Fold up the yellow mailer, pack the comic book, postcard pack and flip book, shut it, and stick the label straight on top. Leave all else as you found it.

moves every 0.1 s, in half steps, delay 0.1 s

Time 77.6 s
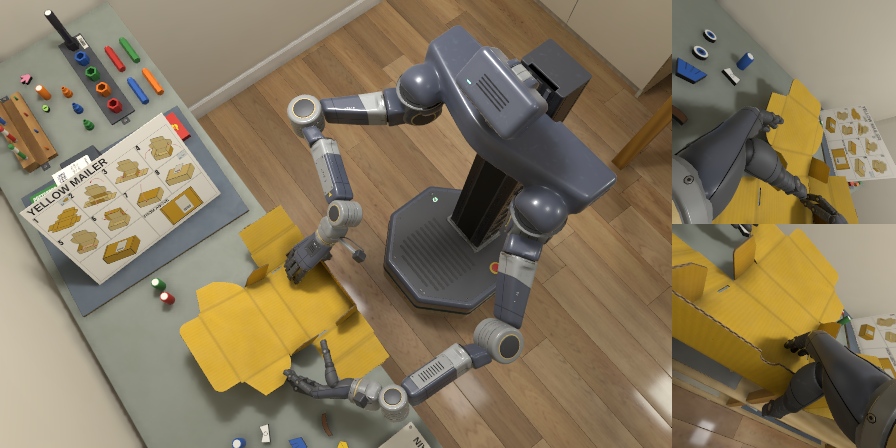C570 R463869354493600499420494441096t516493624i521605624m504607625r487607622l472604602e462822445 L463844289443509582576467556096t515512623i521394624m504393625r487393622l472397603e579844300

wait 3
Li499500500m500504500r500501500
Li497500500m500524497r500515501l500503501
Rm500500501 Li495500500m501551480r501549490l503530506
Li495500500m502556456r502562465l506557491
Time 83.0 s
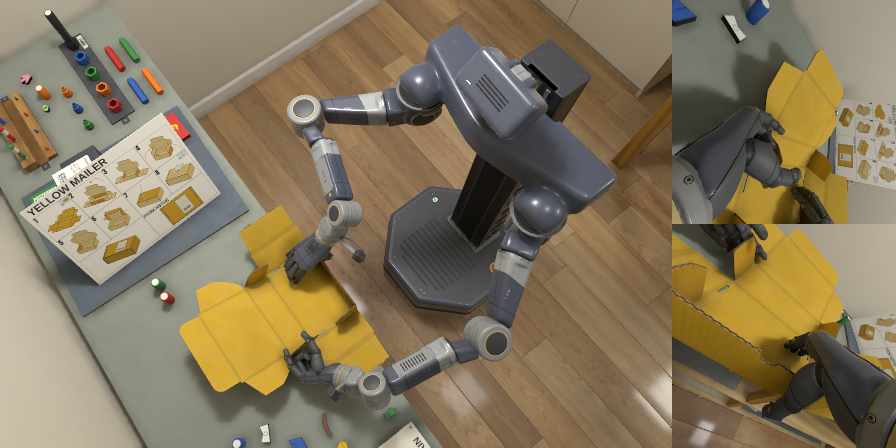C570 R463869354493600499420494441096t516492623i521605624m504606625r487607622l472604602e462822445 L455852299446507584565440547040t515491625i515415625m506456574r490460566l479461560e572840301

L528496522492500510500
L526492522484502520500
L524492524478502526500
L528496526476502528500
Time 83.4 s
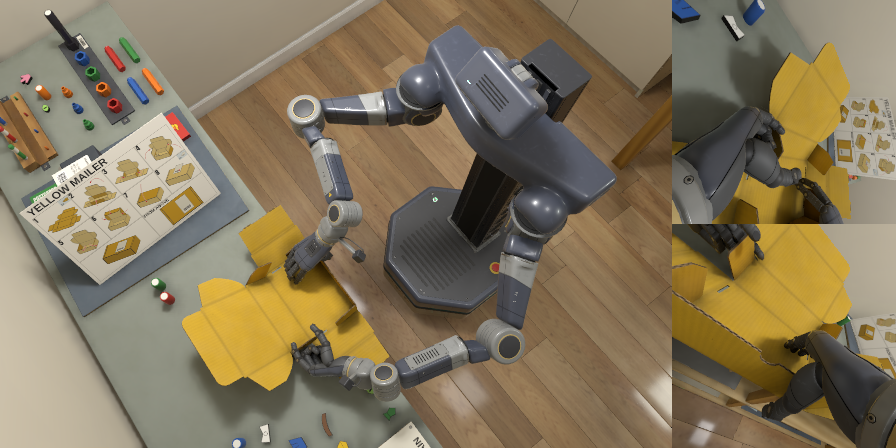C570 R463869354493600499420494441096t516492623i521605624m504606625r487607622l472604602e462822445 L461851303445508583569449551040t515491625i516415625m506456574r490460566l479461560e580845300

L534498529478502526500i499501500
L536500531482500522500e544542515
L534504531486500518500e542536515
L534510529490502514500
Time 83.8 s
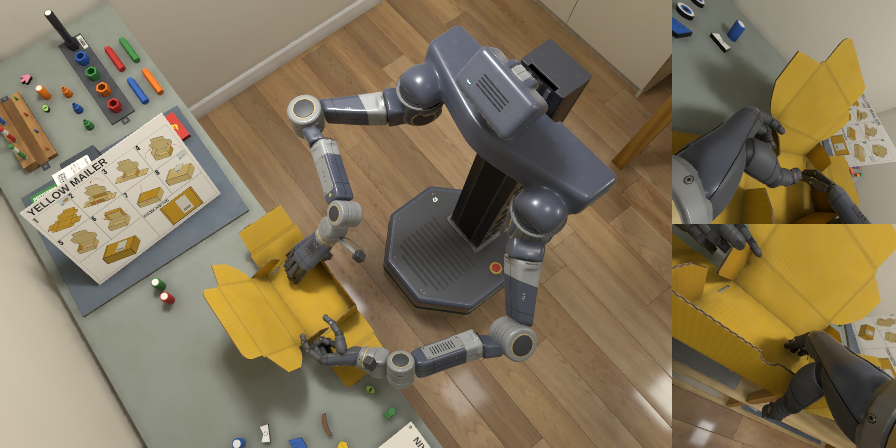C570 R463869354493600499420494441096t516492623i521605624m504606625r487607622l472604602e462822445 L468850309443510582577472557040t515491625i516415625m506456574r490460566l479461560e590855303

L532514530492502510500i498502500
L528518526490500510500
L520522522488500514500
L510520514488502516500
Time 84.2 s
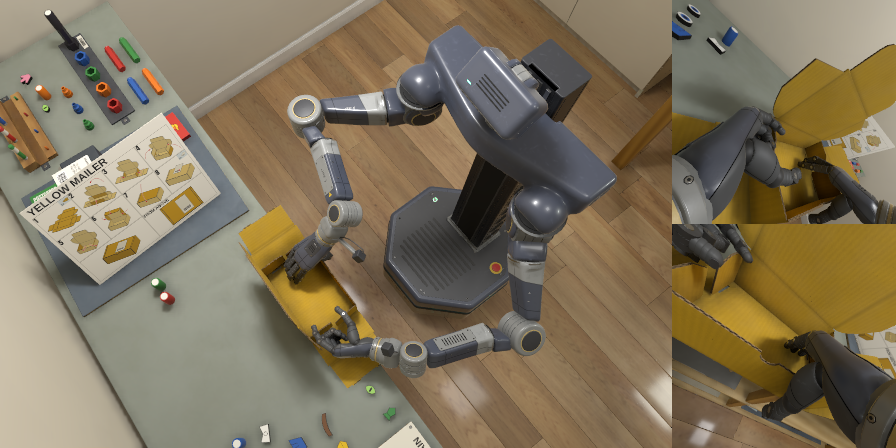C570 R463869354493600499420494441096t516492623i521605624m504607625r487607622l472604602e462822445 L475853315442511581579485559039t515491625i516416626m506456574r490460566l479461560e598863307

L502516506490502512500
L500512504494502506500
hold
L498508504502500498500
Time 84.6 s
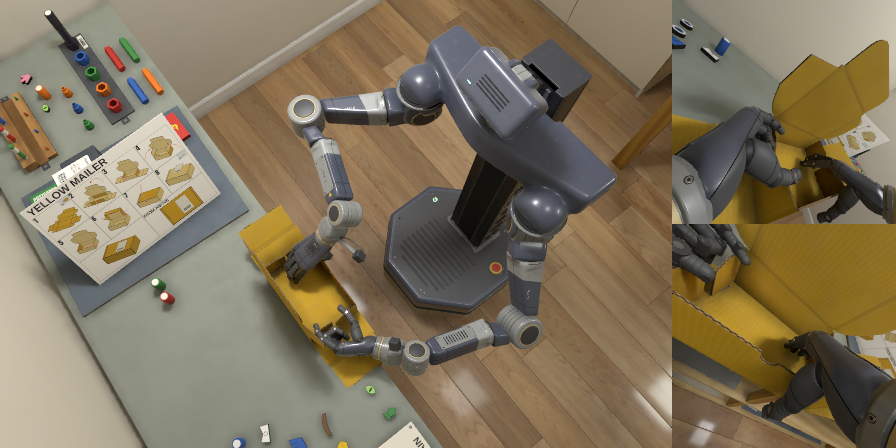C570 R463869354493600499420494441096t516492623i521605624m504607625r487607622l472604602e462822445 L476854315441511580581496559040t515491625i516415626m506456574r490460566l479461560e599869313

Lt500496500i499505500m500500499r500500499
Lt500492500i500509500m500500497r500500497l500500497
L498508502t500490499i500510499l501500497
Lt500494500m500500497r500500497
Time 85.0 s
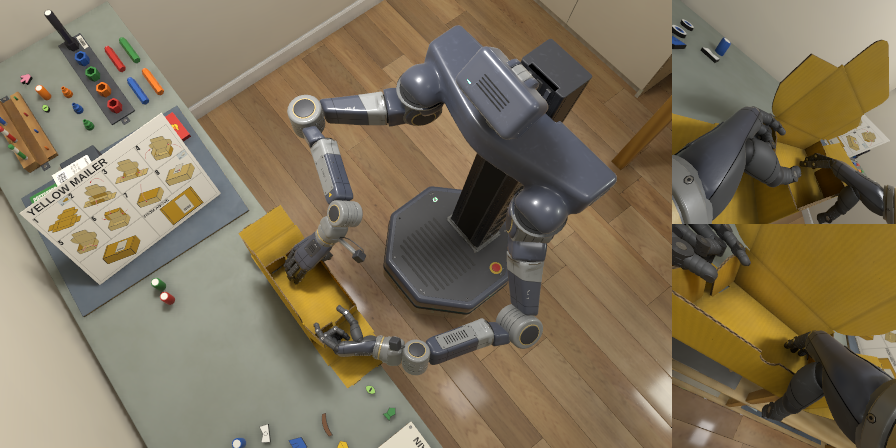C570 R463869354493600499420494441096t516492623i521605624m504607625r487607622l472604602e462822445 L476854315441511580580496560034t516487625i516419626m506456573r490460565l479461558e599869313

Lt499499500i499502500m500500497r500500497l501499498
Lt499503500i499499500m500500497l500500498
Rm499498500 Lt499504500i499498500m500500497r500499498
Li498498500m500500499l500500499
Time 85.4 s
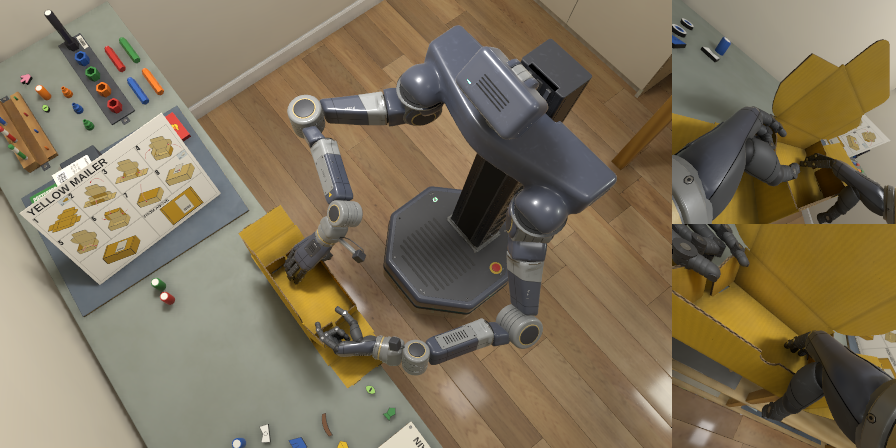C570 R463869354493600499420494441096t516492623i521605624m504607625r487607622l472604602e462822445 L476854315441510580580496559031t516484624i517421625m506456569r491460561l479460555e599869313

Lt499503500i498498500m500500501r499499500l500499500
Rm500498501 Lt499503500i498498500m500500502r499500501l500500501
Lt499503500i498498500m500500502r500500502l500500502
Rm500498502 Lm500500502r500500502
Li499498500m500500502r500500502l500500502
hold
Lt500502500r500500501
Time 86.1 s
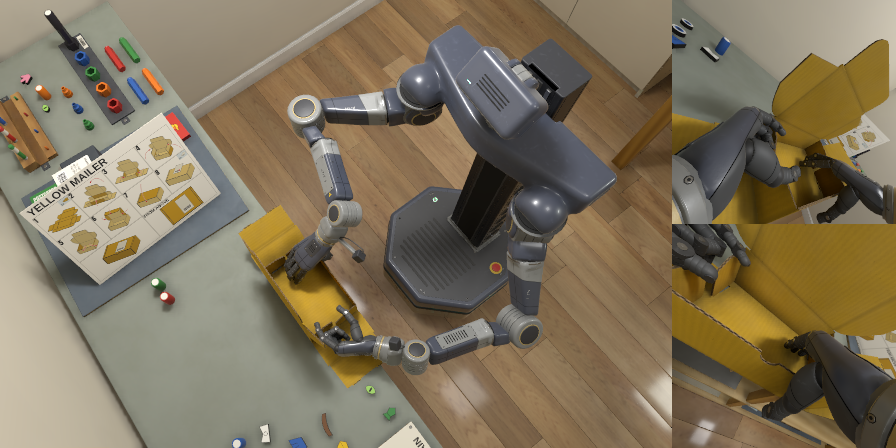C570 R463869354493600499420494441096t516492623i521605624m504607625r487607622l472604602e462822445 L476854316441510580580496559035t515488624i516418626m506456571r490459563l478460557e599869313

Lm500500501r500500501
hold
Lt499501500m500500501
Rm500497502 Ll501500501
Li498498500
hold
hold
Rm500498501
hold
hold
hold
hold
Rm500498500
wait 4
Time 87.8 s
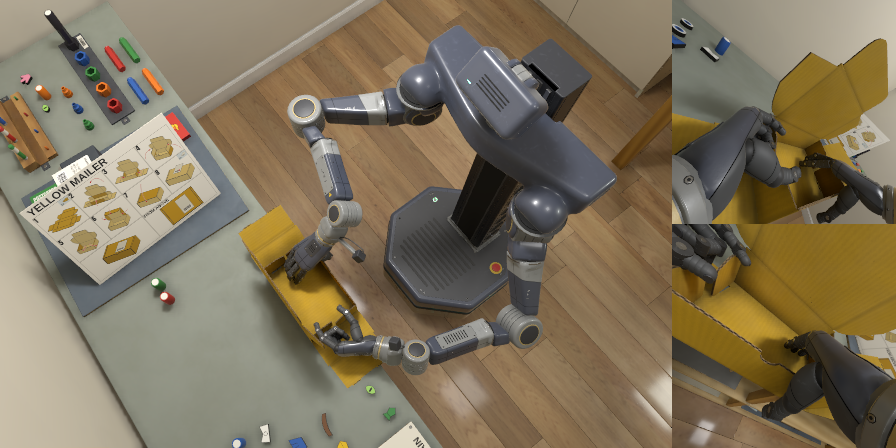C570 R463869354493600499420494441096t516492623i521605624m504607625r487607622l472604602e462822445 L476854316441510580580496559037t516489625i516417626m506456573r490459565l479460559e599869313

hold
Rm500497502
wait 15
Rm501497501
hold
hold
hold
hold
hold
Rm500497502
hold
hold
hold
hold
Rm500497501
hold
hold
hold
Rm500497501
hold
hold
hold
hold
hold
hold
hold
R502498504
R502480506
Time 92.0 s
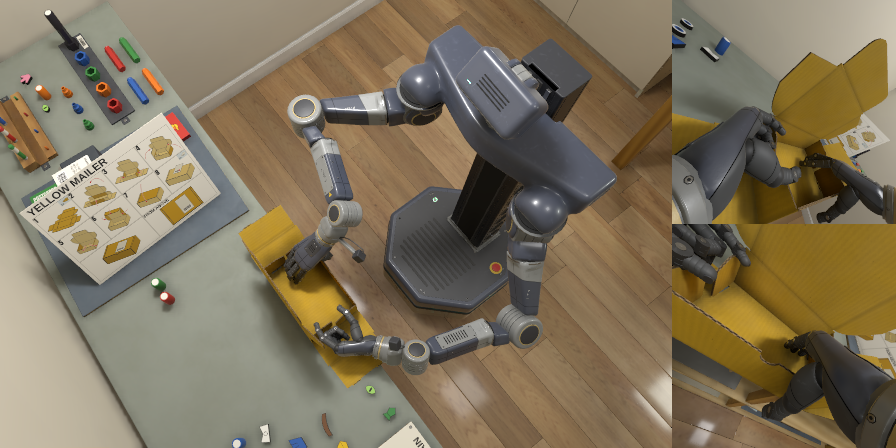C570 R463869354493600499420494441096t516492623i521605624m504607625r487607622l472604602e462822445 L476854316441510580580496559037t516489625i516417626m506456573r490459565l479460559e599869313

R504448506
R508418508500498498500t500498500m500501499e500456502 Le498500502
R508410512498492504500t500497500m500502499e500452514 Le500494496
R500412518494486508500m500503499e498464532
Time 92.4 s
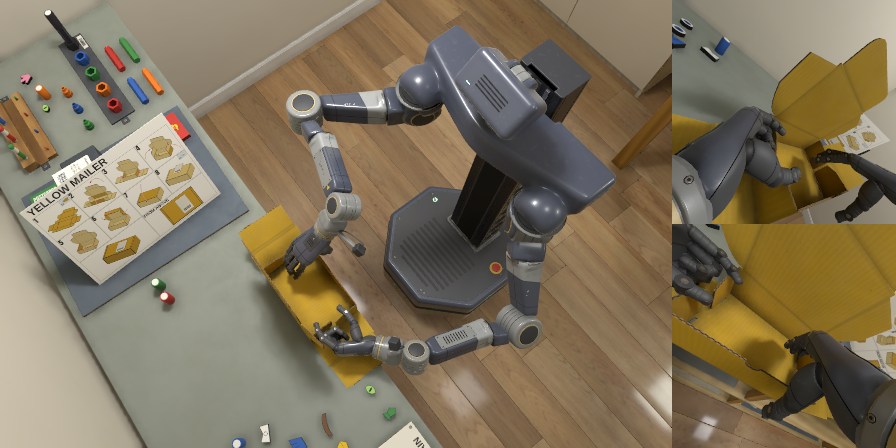C570 R464856355495600500420496440096t516491623i521605624m504604626r487607622l472604602e462817445 L476854316441510580580496559038t516490625i517417626m506456573r490459565l479460559e599869313

R494422524490478512500t500498500e499478552
R490430530486472514500e501490568
R487440534484470516500e503504582
R483450538482470516500e509516588
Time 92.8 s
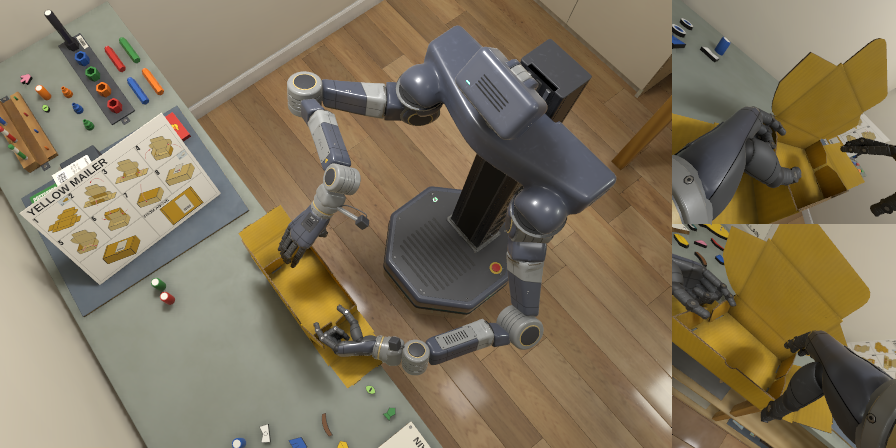C570 R462840360485598490433483428096t515488623i521605624m504606625r487607622l472604602e462811455 L476854316441511580580496559038t516490625i517417626m506456573r490459565l479460559e600869312

R477466544482470514500
R473478552480470512500
R471488556478472512500
R469494558478472512500
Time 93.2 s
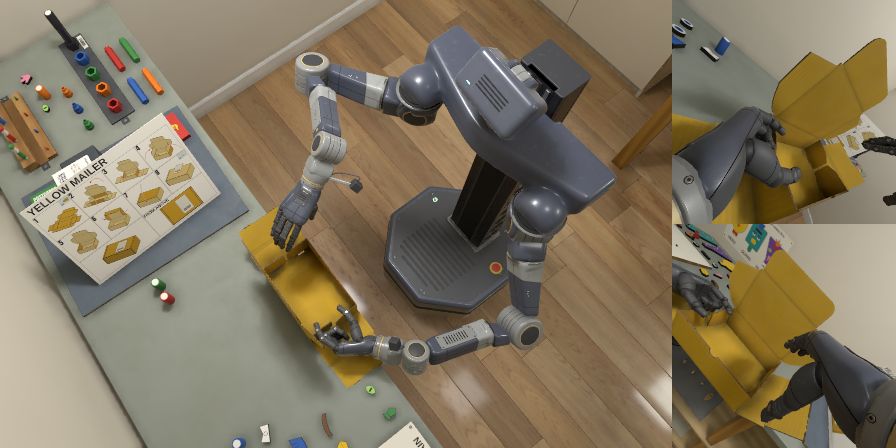C570 R457832369479594472454465419096t515488623i521605624m504606625r487607622l472604602e466818476 L476854316441511580580496559038t516490625i517417626m506456573r490459565l479460559e599869312

R467496560478472512500e557576587
R465500563478472512500
R465504563476472512500
R463510561476472512500
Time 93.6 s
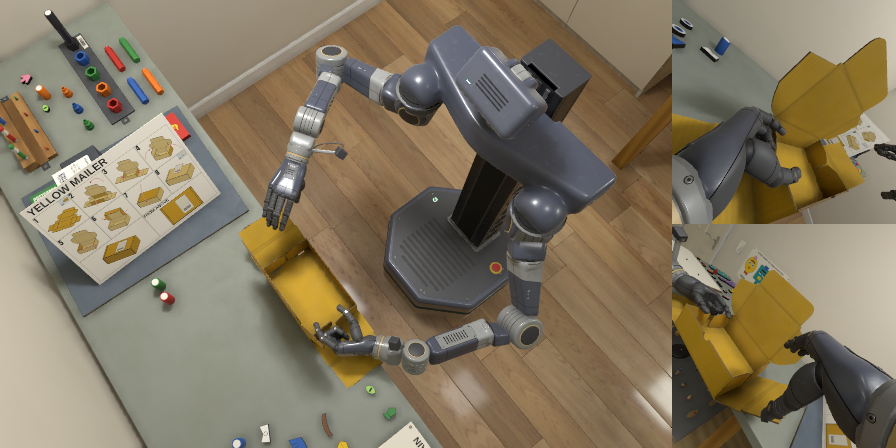C570 R449832382479585452475448418096t515488623i521605624m504606625r487607622l472604602e478835495 L476854316441511580580496559038t516490625i517417626m506456573r490459565l479460559e599868312

R461518561476472510500
R461528563476472510500
R461548565474474510500
R461568565474476510500e544574469
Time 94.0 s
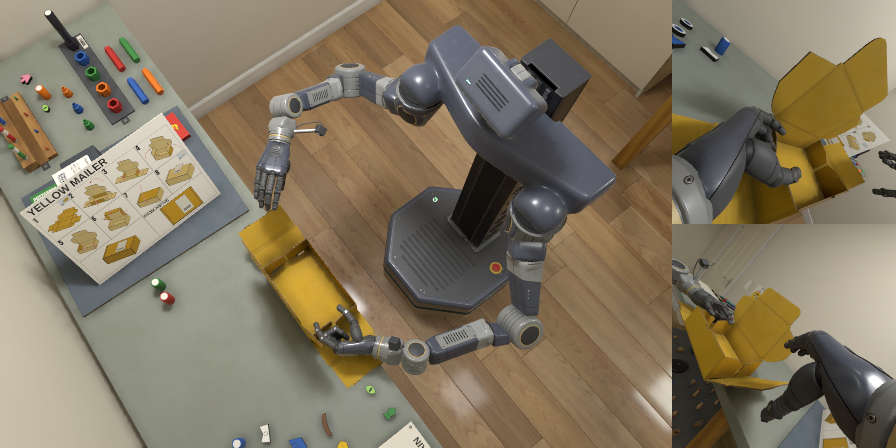C570 R441836395484573433495432427096t515488623i521605624m504606625r487607622l472604602e491856496 L476854316441511580580496559038t516490625i517417626m506456573r490459565l479460559e599868312

R461584559476480506500e534556469
R463590553480484504500e520540468
R471588540484486504500e510526472
R480578526488490502500m500499500r500499500e502516478
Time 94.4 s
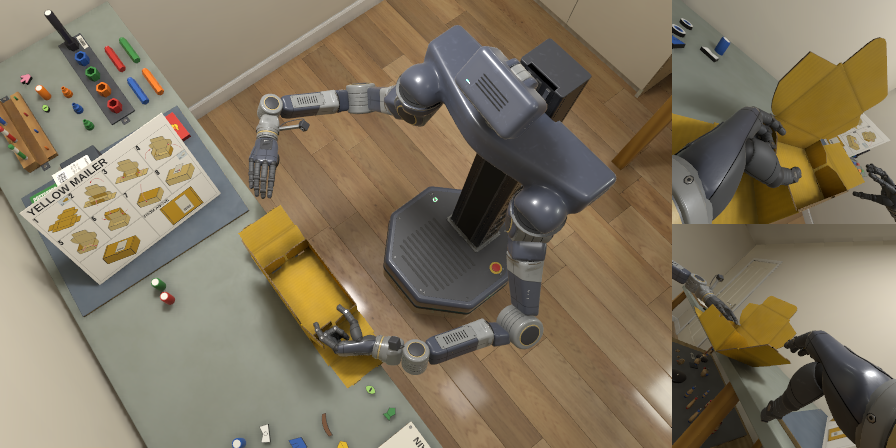C570 R433854407491558419508420441096t515488623i521605624m504606625r487607622l472604602e499870489 L476854316441511580580496559038t516490625i517417626m506456573r490459565l479460559e599868312

R492562500e502512482
R502544476t500502501i500499501m500498500r500498500l500499501e502512484
R509530456e502512482
R515516444502500502500t500503501i500498501m500497500r500498500l500498501e502512482
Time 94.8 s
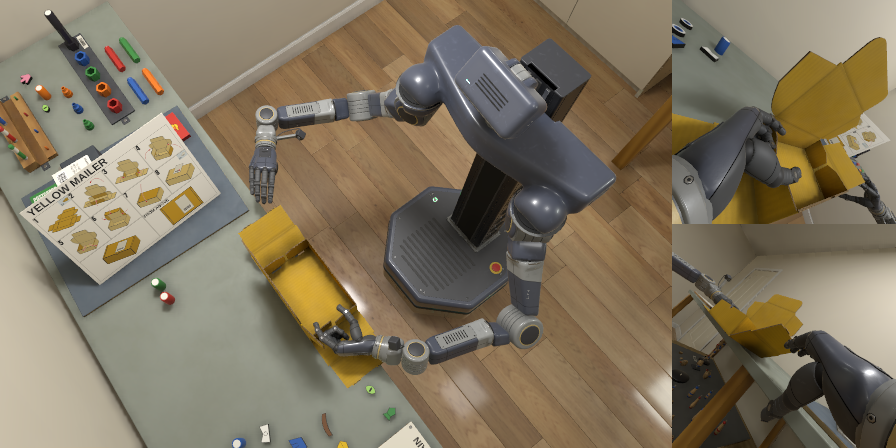C570 R431866406494555417510417445096t515488623i521604625m504605625r487605622l472603603e500873485 L476854316441511580580496559038t516490625i517417626m506456573r490459565l479460559e599869312

R519488444504498502500m500498500e494502488
R521460452506496500500t500502501i500498501m500497500r500498500e482490498
R521442458508494500500t500505501i500496501m500499500r500498500l500499501e470478504
R521438460508492502500t499503500i500497500m500497500r500497500l500501500e462470503
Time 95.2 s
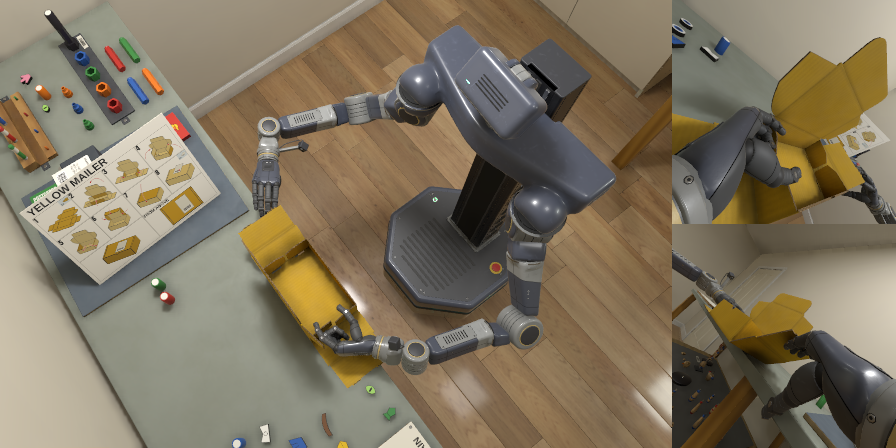C570 R434864396495557418511419443096t516491624i521603625m504603625r487604622l472602603e498874482 L476854316441511580580496559038t516490625i517417626m506456573r490459565l479460559e599869312

R523444452508490502500t499506501i500498500m500499500l500498501
R525452444510492500500t500511502i500496501m500497500r500497500l500497502
R529462440510492498500t500519503i500492502m500495500
R529468440510492498500r500497500l500499501e462470487
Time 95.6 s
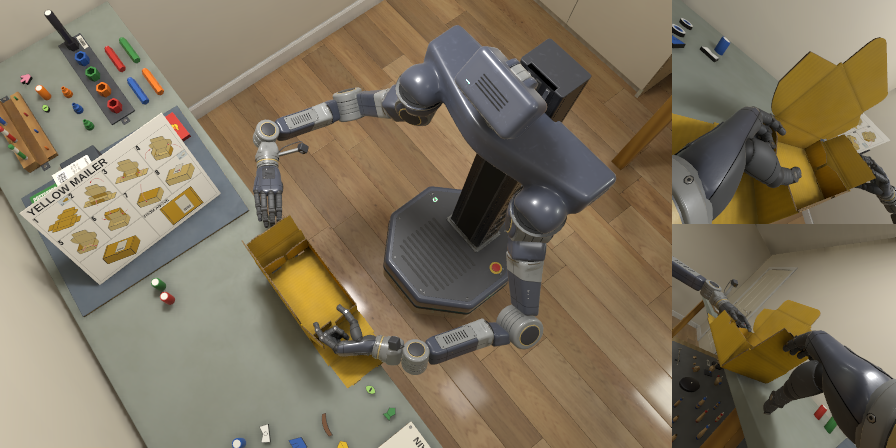C570 R440851384501564423516424437084t515500626i521597626m504600625r488600622l472599605e490867482 L476854316441511580580496559038t516490625i517417626m506456573r490459565l479460559e599869312

R527476446510494498500t501521500i500490501m500494500e466470487
R527484454510494500500t501513498r500497500l500498501e470472486
R527490456512494502500t501515497i500492500m500494500e470470484
R525496456516492502500t500506498i500495499m500495500r500496500l500498501e466466481
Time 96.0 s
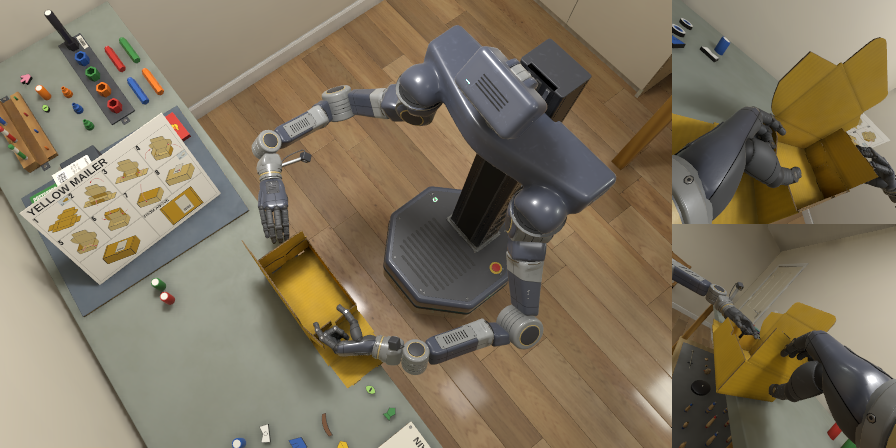C570 R445847374505569428518428433054t516521627i521587628m504594625r488597622l472597606e482861479 L476854316441511580580496559038t516490625i517417626m506456573r490459565l479460559e599868312

R525506458520486504500t499482498i500504497m500495500r500491500l500494502e462462473
R523518458522482506500t499481499i501504497m500495500r500490500l500492503e461460465
R521526458522480506500t499479499i501511497m500501500r500498500l500498501e461458457
R517528460524478504500t500493499i501507498m500499500r500498500l500498501
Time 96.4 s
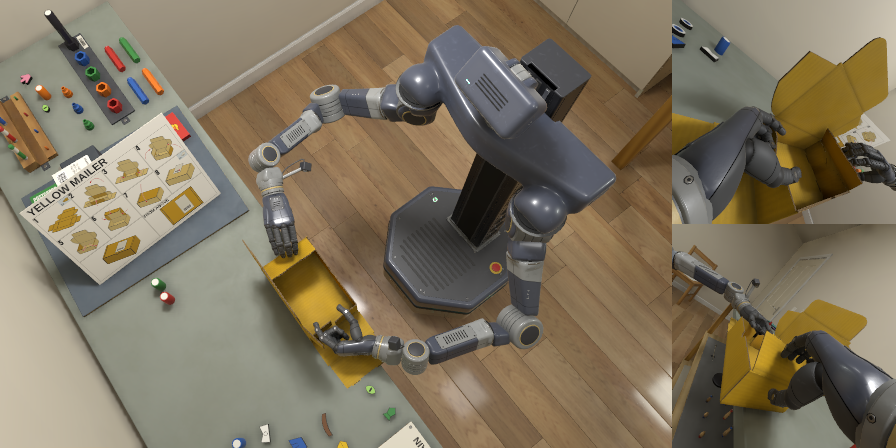C570 R451849364510580441528441425060t515511625i521584625m504587625r488588622l472590609e474853474 L476854316441511580580496559038t516490625i517417626m506456573r490459565l479460559e599869312

R510528470526478506500t500497500i501506499m500501500r500501500l500501500
R504528480526478508500t500501500i500498501r500497500l500497501
R498520488526478508500t500506500i500493501m500499500
R494514490524480508500t501512500i499490502m500497500r500495500l500495500
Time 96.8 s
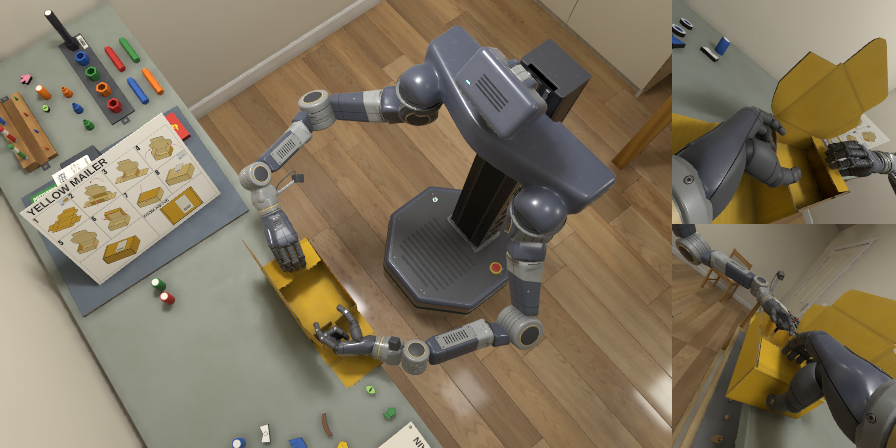C570 R452856358516590459543457421067t515506624i521590624m504588625r488587622l472589609e467843463 L476854316441511580580496559038t516490625i517417626m506456573r490459565l479460559e599869312

R492508488522482508500t500509500m500498500r500494500l500495500
R490506488522484508500t500506500i500494500m500497500r500494500l500495499
R492508490522490510500t499505500i500494500m500497500r500495500l500498498
R496510492522494514500t499505500l500499498
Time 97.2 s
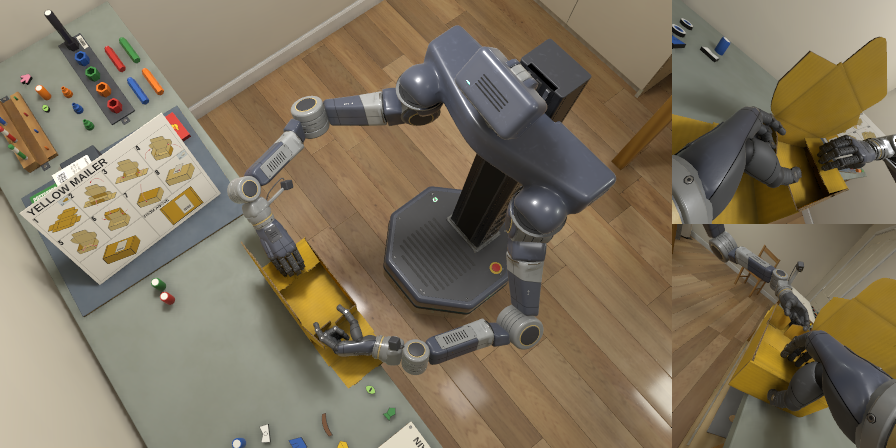C570 R450858357515596478556473421056t516513624i521583625m504585625r488581622l473581611e463834452 L476854316441511580580496559038t516490625i517417626m506456573r490459565l479460559e600869312

R500516496522496516500t499506500m500497500r500497500l500499499e496466474
R500520500520500516500t499506499i500495500m500497500r500497500l500498500e496472482
R498520502516500512500t499507499m500497500r500497500l500497500e500482490
R500516502514500510500t500506499i500496500m500497500r500496500l500497500
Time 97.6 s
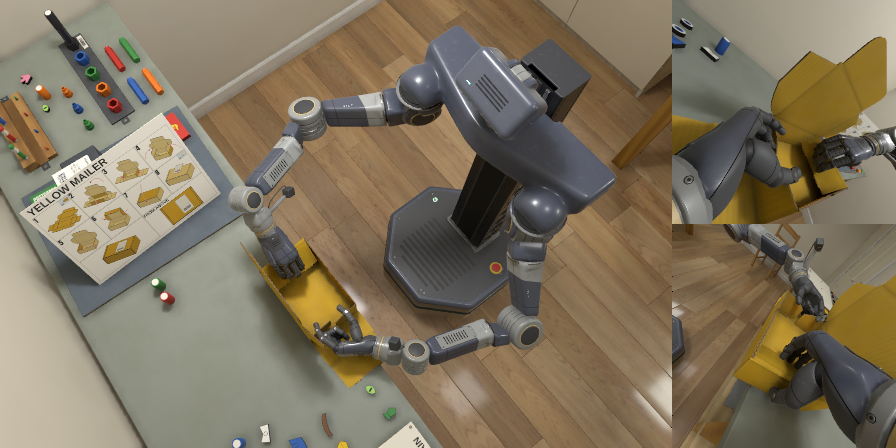C570 R449861357505600493559492420047t515517624i521578625m504582625r488577622l473579609e462827447 L476854316441511580580496559038t516490625i517417626m506456573r490459565l479460559e600869312

R500516502512500510500t500505500i500496500m500497500l500497500
R500514502510500508500t500505500i500496500m500497500r500497500l500497500
R498514504508500506500i500496500m500497500r500497500l500497500
R498512506506500506500t500505500i500496500m500497500r500497500l500497500
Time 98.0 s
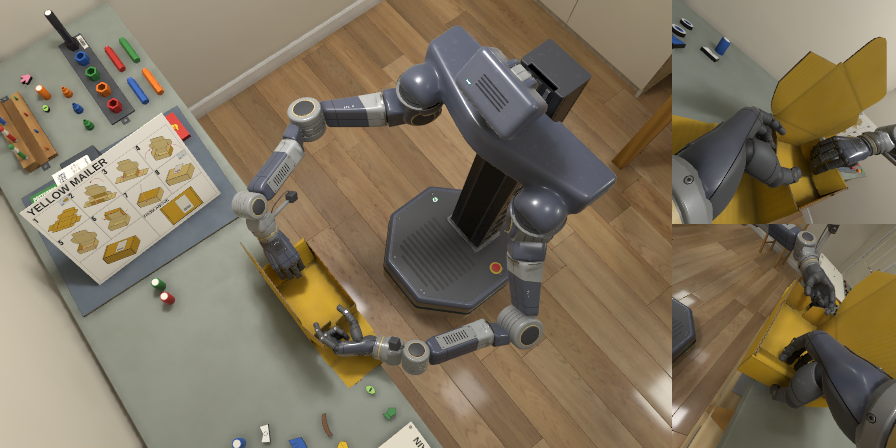C570 R449863358499600502559502420040t515521624i521574625m504578625r488574622l473575609e462824444 L476854316441511580580496559038t516490625i517417626m506456573r490459565l479460559e600868312

R498510506504500504500t500505499i500496499m500497499r500497500l500497500
Rt500505499i500496499m500497500r500497500l500497500
R498504504t500505499i500495499m500497500r500497500l500497500
R498504506t500505499m500497500r500499500
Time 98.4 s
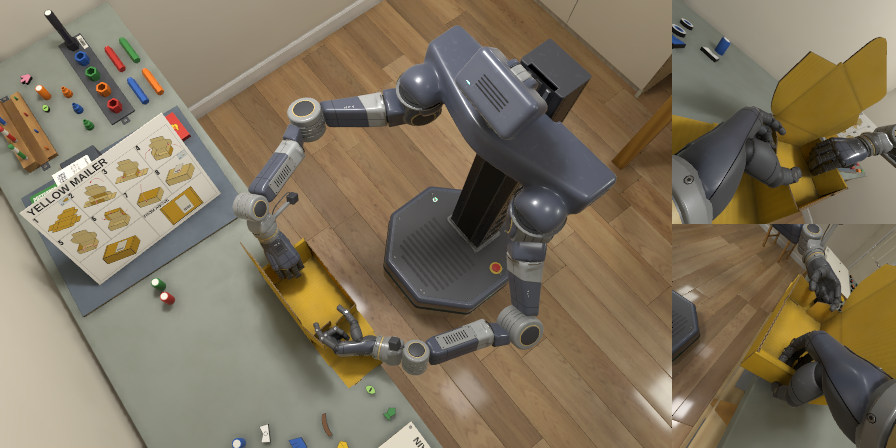C570 R448865358497600505559506420032t515525623i521571625m505574625r488570622l473572609e462824444 L476854316441511580580496559038t516490625i517417626m506456573r490459565l479460559e600868312

R498504506502502500500t500506499i499495500m500497500r500498500l500498500
R498504506t500507499i499495500m500497500l500498500
R498502506500500502500t501507499i500493499m500497500r500497499l500498500
R498504506t501508498i500492498m500497499l500498500
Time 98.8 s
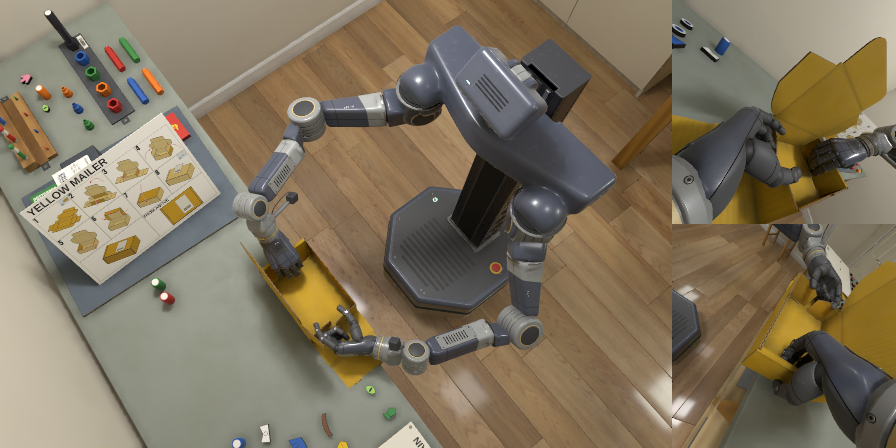C570 R448865359497600505559506419026t515529623i521569625m505571625r488569622l473569609e462824444 L476854316441511580580496559038t516490625i517417626m506456573r490459565l479460559e600868312

R496506506t501509498i500490498m500496499r500496499l500498500
R496504508502500500500t501511498i500490498m500496499r500497499l500498500
R496504508t501511497i500490497
Rt501512497i499488497m500496499r500497499
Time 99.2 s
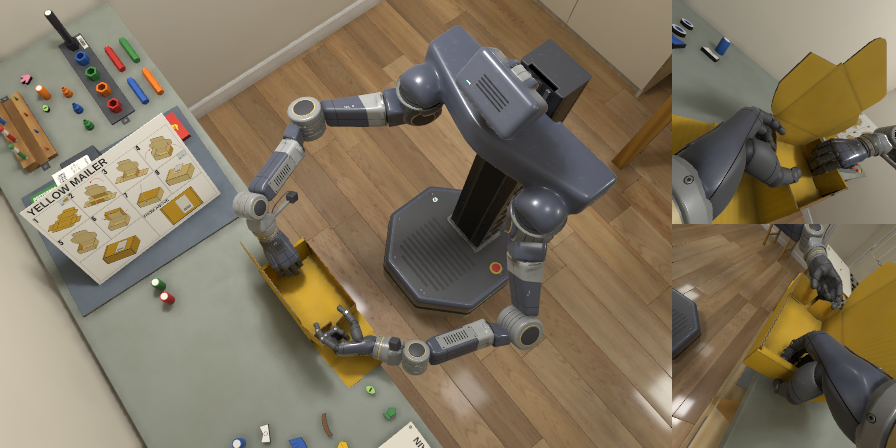C570 R448865360496600505559506420023t515531623i521568625m505570625r487568621l472567609e462824445 L476854315441511580580496559038t516490625i517417626m506456573r490459565l479460559e600868312

Rt501513496i499487497m500495499l500499500
Rt502514496
Rt502515496i500486497m500494499l500499500
R496506506t502516495i500486496
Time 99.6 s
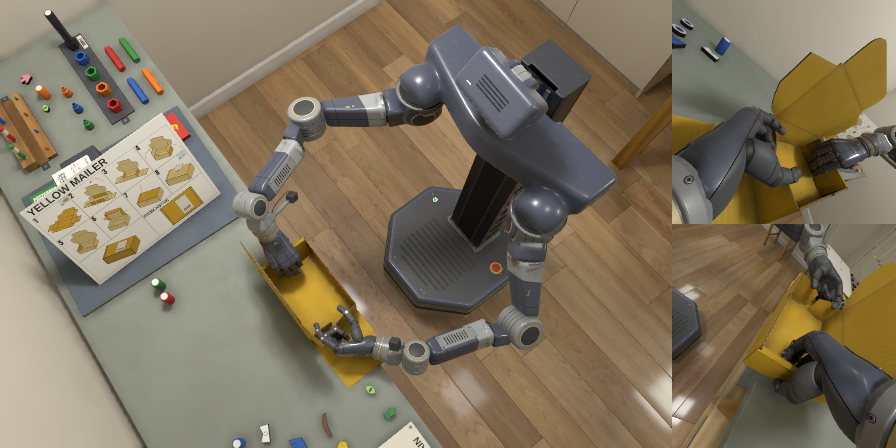C570 R448865360496600505559506420022t515531623i521568625m504569625r487568621l472566609e462824445 L476854315441511580580496559038t516490625i517417626m506456573r490459565l479460559e600868312

R494506508t502517494i500485496m500494498
R494506508498500498500t502518494r501496499
R494506508492500494500t502519493i499484495m500494498
R494506510482502486500
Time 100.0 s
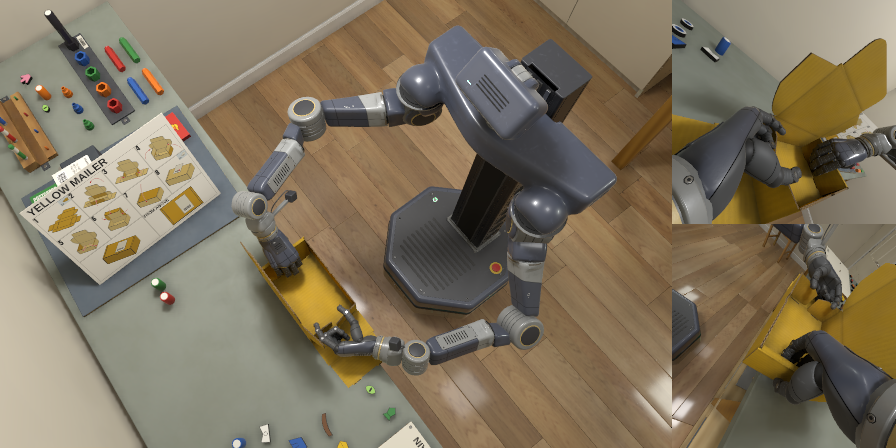C570 R447866360498600504560504420021t515532623i521567625m504569625r488568621l472566609e462824445 L476854315441511580580496559038t516490625i517417626m506456573r490459565l479460559e600868312

R494506510474502480500t502521493i499482495m500492498l500499500
R496504508470500478500e506544524
R498504504470500478500t503519493i499483494m500493497r500496499l500498500e508540520
R500504502476500482500t503518493i499483494m500493498r500496499l500496500
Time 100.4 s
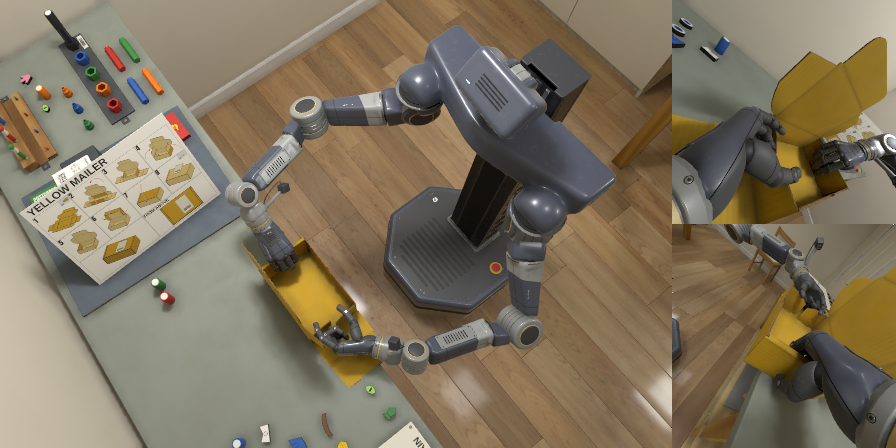C570 R446866361511598485558481421008t515539621i521562625m504564624r488565620l472565609e463832450 L476854316441511580580496559038t516490625i517417626m506456573r490459565l479460559e599869312

R502502500484500488500t502517493i499483493m500494498r500499500l501496499
R502500498498500498500i500485494m500496499r500500501l501495499
R504500496510502508500t503518493r500500501
R504500494516502512500m500498499l500497500
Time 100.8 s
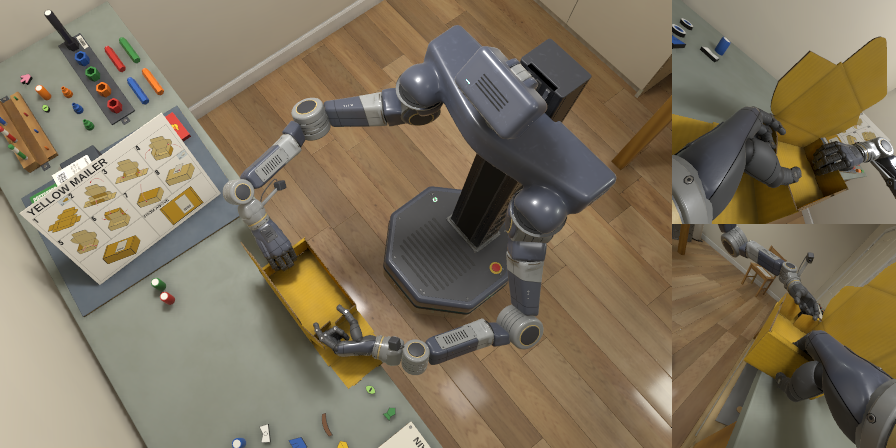C570 R446866361515597479558474423004t515540621i520559624m504560623r488563620l473564609e464836452 L476854316441511580580496559038t516490625i517416626m506456573r490459565l479460559e599868312

R506500494516502512500r500498500
R504500496510502508500m500497499l500498500
Rt502520492i499484494m500495499r500498500l500497500
hold
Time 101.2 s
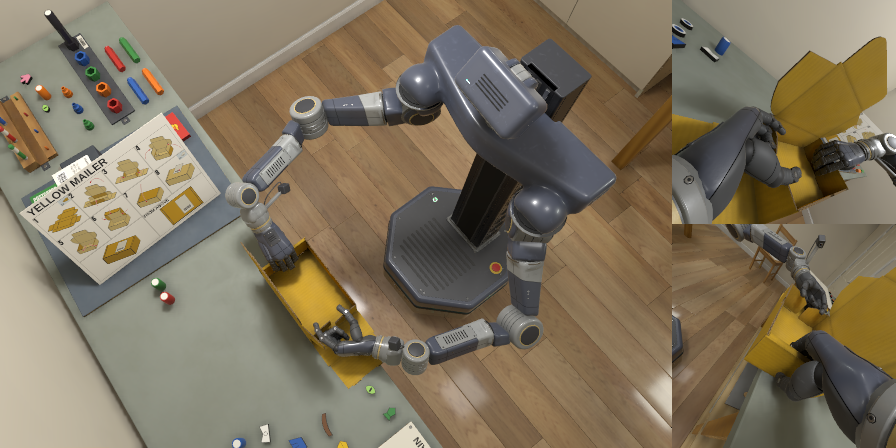C570 R446866361508599489558486420004t516540621i521559624m504560623r488562621l473562609e463831450 L476854316441511580580496559038t516490625i517416626m506456573r490459565l479460559e599868312

Rr500498499
hold
R502504496i500484493m500495498r500498499l500496499
R500504496500498500500t502518493i500486494m500496498r500499500
R500504494t501513495i500489496m500497499l500497499
R500504494t501509497i499492497m500498499r499500500l500498500
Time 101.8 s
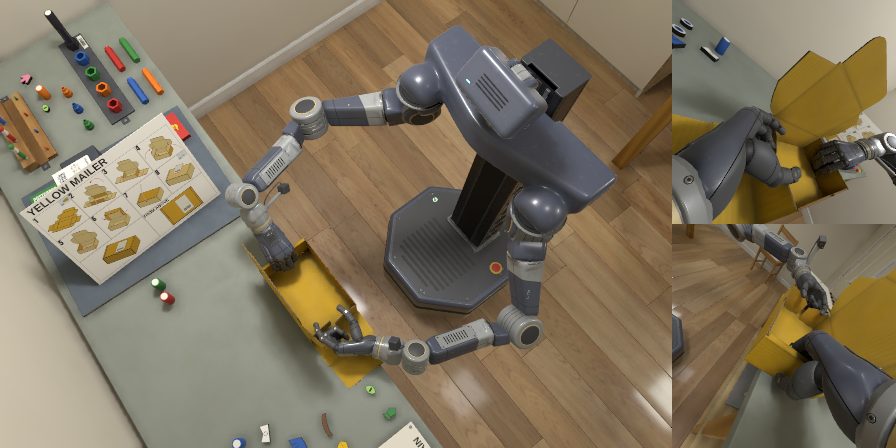C570 R446866361508599489560486421004t516540622i521558624m504559623r488561621l472560609e463831449 L476854316441511580580496559038t516490625i516416626m506456573r490459565l479460559e599868312

R498504494t500503499i500497499m500499500r500501500l500499500
R498504492498500500500t499500500i500501500m500501500l500501500
R496502492498498500500t500499500i500502500m500502500r501502500l500502500
R494502492496498502500t499501500i500501500m500501500r501500500
